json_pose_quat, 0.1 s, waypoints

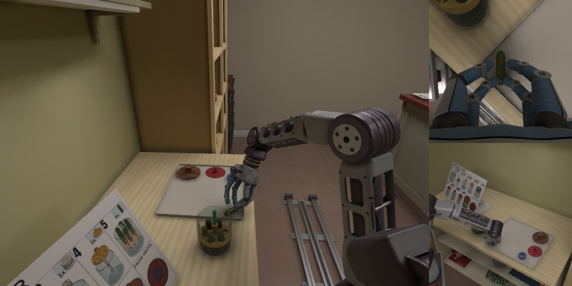R 773 -3 39, 4 47 -88, 100 -6 1, 23, tips 18 -20 147, 18 19 147, -18 11 148, -18 -11 148. Base. Camera 271 539 626, 68 -60 -42, -67 -74 -3
{"arm": {"position": [0.773, -0.003, 0.039], "rotation": [0.162, -0.705, -0.667, -0.180], "gripper": 0.023, "thumb": [0.018, -0.020, 0.147], "index": [0.018, 0.019, 0.147], "middle": [-0.018, 0.011, 0.148], "ring": [-0.018, -0.011, 0.148]}, "base": [0.000, 0.000, 0.000]}

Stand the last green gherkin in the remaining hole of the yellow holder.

{"arm": {"position": [0.773, -0.004, 0.040], "thumb": [0.018, -0.019, 0.147], "middle": [-0.018, 0.003, 0.145], "ring": [-0.018, -0.003, 0.145]}}
